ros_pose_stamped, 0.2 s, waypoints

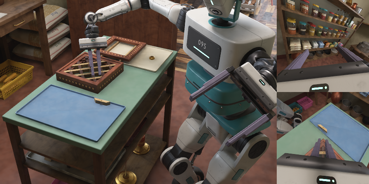R 418 -424 98, 15 58 -80, 97 -26 -1, 20. L 425 424 440, 95 8 -29, 21 -88 44, 128. Base. Camera 885 931 967, -38 -73 -57, -89 45 1
right_pose: {position: {x: 0.4184, y: -0.4242, z: 0.0984}, orientation: {x: -0.754, y: -0.576, z: -0.250, w: 0.195}}
right_gripper: {position: 0.0200}
left_pose: {position: {x: 0.4246, y: 0.4244, z: 0.4397}, orientation: {x: 0.774, y: 0.220, z: 0.582, w: 0.117}}
left_gripper: {position: 0.1280}
base: {forward: 0.0000, left: 0.0000, turn_left: 0.000}

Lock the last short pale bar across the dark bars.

right_pose: {position: {x: 0.4270, y: -0.3936, z: 0.0986}, orientation: {x: -0.674, y: -0.671, z: -0.217, w: 0.219}}
left_pose: {position: {x: 0.4245, y: 0.4245, z: 0.4398}, orientation: {x: 0.774, y: 0.220, z: 0.583, w: 0.117}}
base: {forward: -0.0003, left: 0.0000, turn_left: 0.000}
